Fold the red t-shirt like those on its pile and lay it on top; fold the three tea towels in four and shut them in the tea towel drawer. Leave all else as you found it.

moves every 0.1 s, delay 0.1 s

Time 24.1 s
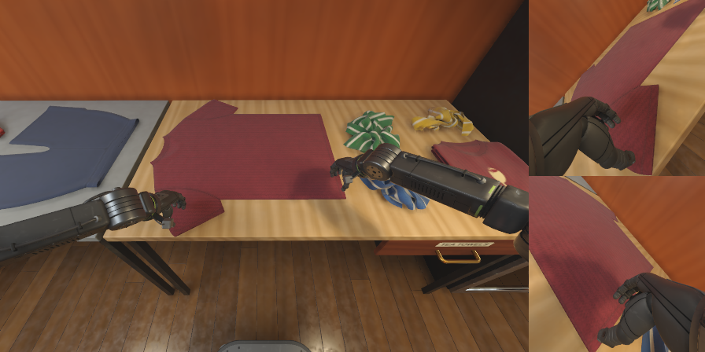C549 R559643367499600500470500595048t513508605i518568605m504569605r490568602l477569592e607578285 L435644336500600500480500402044t513489605i518433605m504431605r490431602l477430592e377578264 E500549

Rt500513498i500492499m500495499 Lt500501500
Rt500502500i500500499m500499500 Li500499500
Ri500502500
Rm500502500
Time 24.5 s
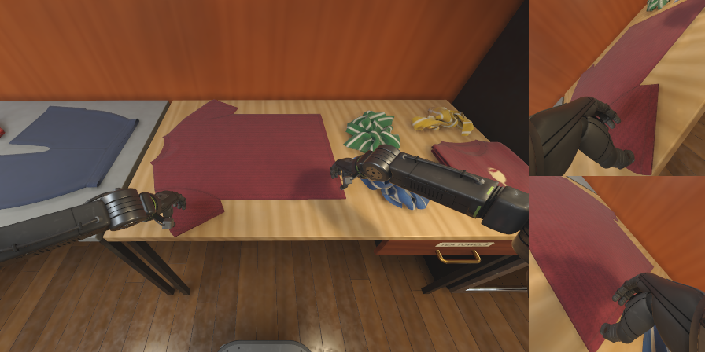C549 R559644367499600500470499595036t513516604i518563605m504566605r490568602l477569592e607579285 L435644336500600500480500402044t512489605i518432605m504432605r490431602l477430592e377578264 E500549

hold
R500502499 L500502499
R501505498 L500505498
R502509498 L501509497
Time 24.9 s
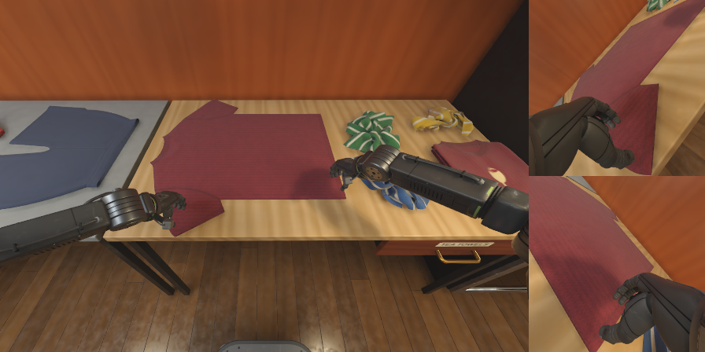C549 R559644367499600500470499595043t513511605i518568605m504567605r490568602l477569592e607579285 L435644336500600500480500402044t513489605i518432605m504432605r490431602l477430592e377578264 E500549

R503512497 L501512497
R503513497 L501512497
R503512497 L500511497
R502509498 L500508497
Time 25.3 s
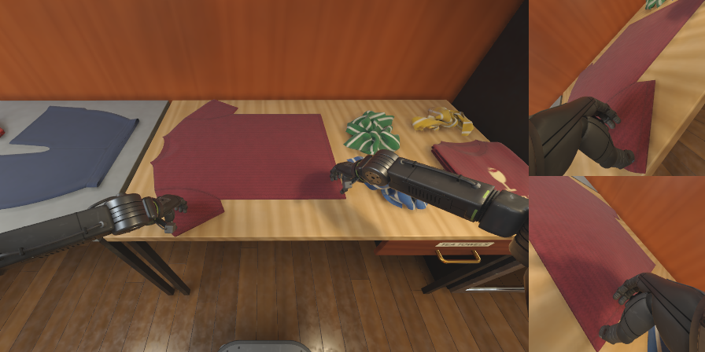C549 R560648366499600500470500595043t513511605i518568605m504567605r490568602l477569592e607580284 L436648335500600500480500402044t513489605i518432605m504432605r490431602l477430592e377579264 E500549

hold
hold
hold
hold
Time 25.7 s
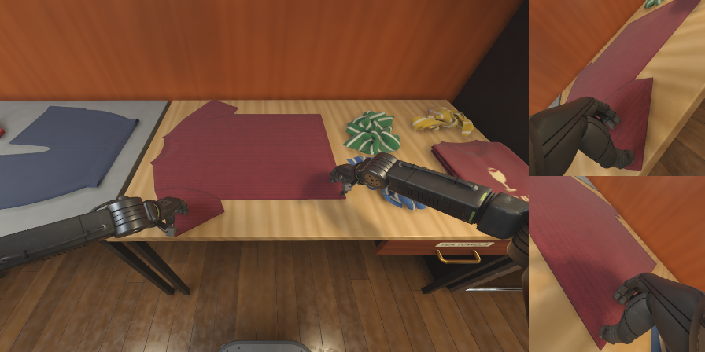C549 R560650366499600500470499595043t513511605i518568605m504567605r490568602l477569592e606581284 L436650335500600500480500402044t513489605i518432605m504432605r490431602l477430592e378580264 E500549

L500500499
R500501499 L500501499
R500502499 L500502499
R500503499 L500503499
R500503499 L500503499
R500503499 L500503499
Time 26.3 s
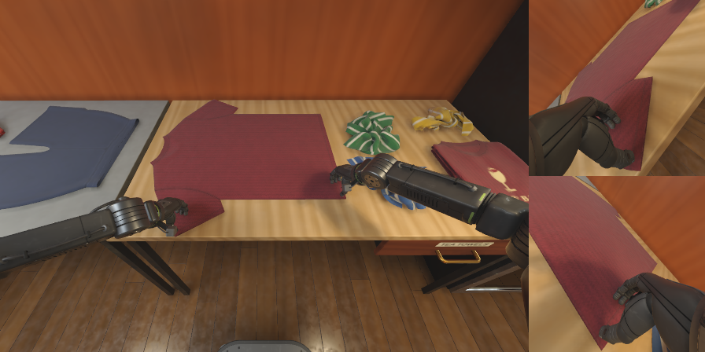C549 R560651366499600500470499595043t513511605i518568605m504567605r490568602l477569592e606582284 L435650335500600500480500402044t513489605i518432605m504432605r490431602l477430592e378581264 E500549

R500503499 L500503499
R500503499 L500503499
R500503499 L500503499
R500503499 L500503499
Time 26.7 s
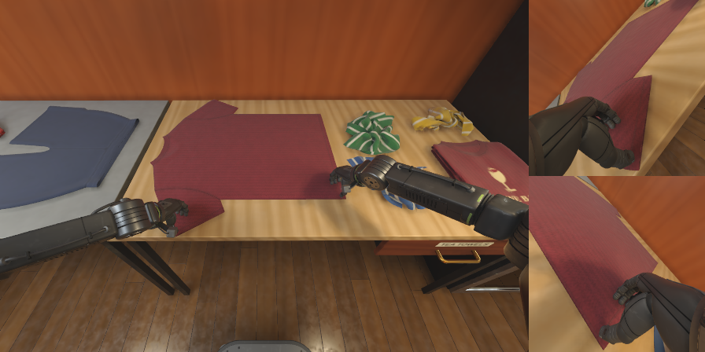C549 R560652366499600500470499595043t513511605i518568605m504567605r490568602l477569592e606582284 L435652334500600500480500402044t513489605i518432605m504432605r490431602l477430592e378581264 E500549

R500503499 L500503499
R500503499 L500503499
R500503499 L500503499
hold
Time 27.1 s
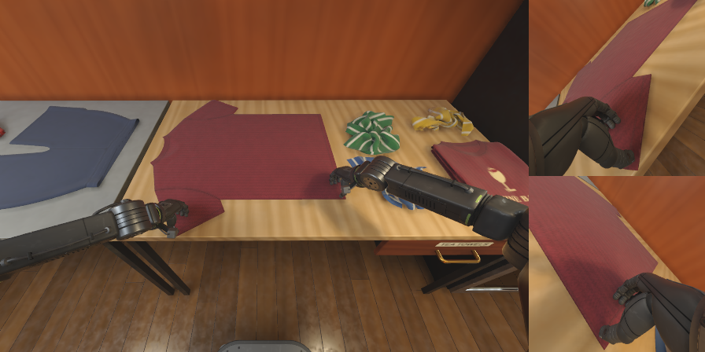C549 R560652366499600501470499595043t513511605i518568605m504567605r490568602l477569592e605583285 L435652335500600501480500402044t513489605i518432605m504432605r490431602l477430592e378582264 E500549

L500503500
Rt500499499
R500503499m500501501
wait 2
Rt500502500i500499500m500500501r500497500l500497500 Lt500498500i500501500r500504500l500503500
Rt501519498i500491499m500495500r500494500l500494500 Lt501480496i500510499m500505499r500506500l500506500
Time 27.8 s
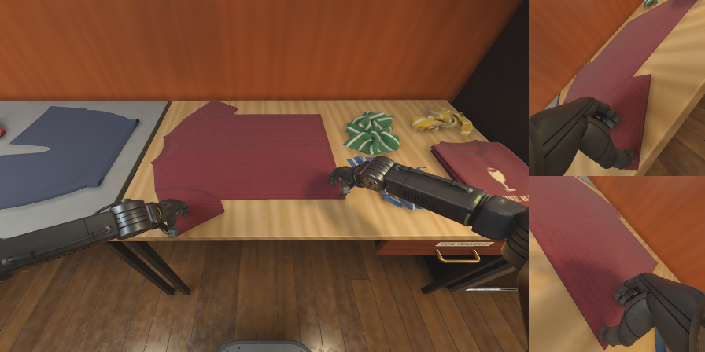C549 R560653367499600501470499595044t513511604i518567605m504567605r490568602l477569592e605583285 L435652335500600500480500402044t513489605i518433605m504432605r490431602l477430592e378582265 E500549

Rt503534491i500482497m500491498 L500502499t503464489i500519496m500510498
Rt504538485i499478495m500488497r500495500l500496500 Lt505458482i499524494m500513497r500505500l500505500
Rt502523490m500489498r500493500l500494500 Lt503475489m500511498r500507500l500507500
Rt500503501i500493499m500494500r500492500l500492500 L500501498t500496500i500508499m500507500r500509500l500508500
